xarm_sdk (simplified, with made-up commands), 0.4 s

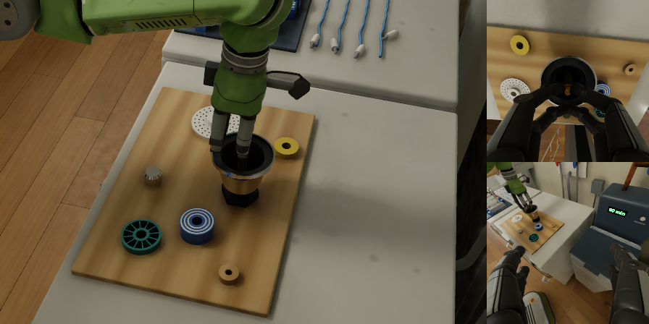R 590 -51 267, 36 70 -62, 85 -52 -10, 126, tips 18 -74 147, 18 74 147, -18 74 147, -18 -74 147. L 577 438 117, -7 -3 -100, 39 -92 0, 7, tips 19 11 145, 18 -12 145, -18 -5 143, -18 5 143. Base. Camera 944 -181 807, -34 61 -71, 85 53 5
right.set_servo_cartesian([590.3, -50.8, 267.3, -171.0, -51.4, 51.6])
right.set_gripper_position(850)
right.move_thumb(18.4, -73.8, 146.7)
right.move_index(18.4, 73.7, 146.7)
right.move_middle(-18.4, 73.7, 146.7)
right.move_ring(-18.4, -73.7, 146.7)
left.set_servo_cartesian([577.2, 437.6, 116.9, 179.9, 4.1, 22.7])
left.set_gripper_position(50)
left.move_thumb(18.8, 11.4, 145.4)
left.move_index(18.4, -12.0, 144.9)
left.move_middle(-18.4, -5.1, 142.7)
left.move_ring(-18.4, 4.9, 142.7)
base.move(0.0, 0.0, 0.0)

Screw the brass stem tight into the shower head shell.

right.set_servo_cartesian([589.8, -50.7, 267.5, -171.0, -51.5, 51.7])
left.set_servo_cartesian([579.2, 454.0, 116.7, 179.7, 4.0, -32.8])
left.set_gripper_position(0)
left.move_thumb(18.0, -7.6, 135.4)
left.move_index(18.4, 14.9, 130.9)
left.move_middle(-18.4, 15.9, 130.8)
left.move_ring(-18.4, -16.1, 130.7)
base.move(0.2, 0.0, 0.0)
